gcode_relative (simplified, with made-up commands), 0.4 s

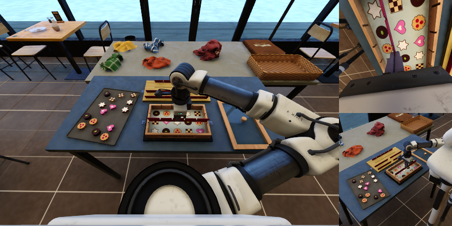R 571 -40 61, 0 0 -100, 100 -1 0, 2. Base. Head 0 52. Camera 245 0 510, 62 0 -78, 0 -100 0

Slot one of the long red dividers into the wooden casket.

G91 G1 X-2.4 Y2.4 Z-23.2 A0.0 B0.0 C0.5 S0.0
